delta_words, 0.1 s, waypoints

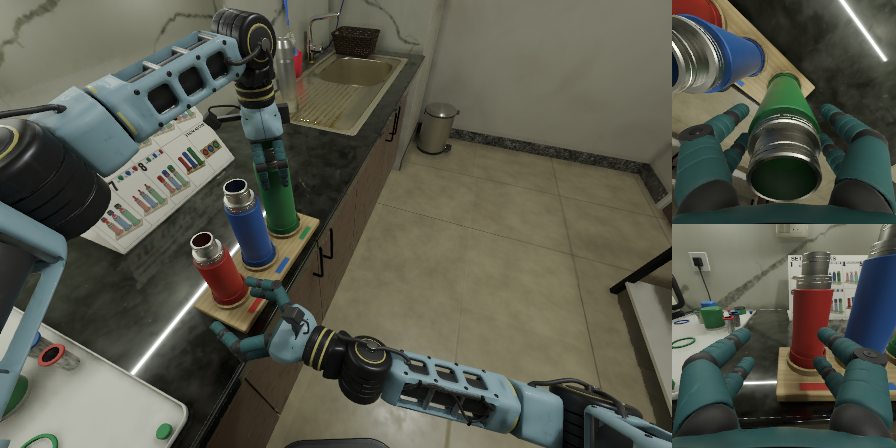R -160 431 202, -91 0 41, 41 0 91, 69, tips 19 -42 131, 19 43 132, -19 42 131, -19 -43 132. L -130 328 453, 0 100 0, -29 0 96, 73, tips 19 45 131, 19 -44 131, -19 -44 131, -19 44 131. Base. Camera 1368, 0 74 68, 100 0 0

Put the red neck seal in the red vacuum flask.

R right 0 tipaway 0 close 1t500500500i500500500m500501500r500500500 L up 41 cw 1 close 1t500500500i500500500m500500500r500500500 B500500500
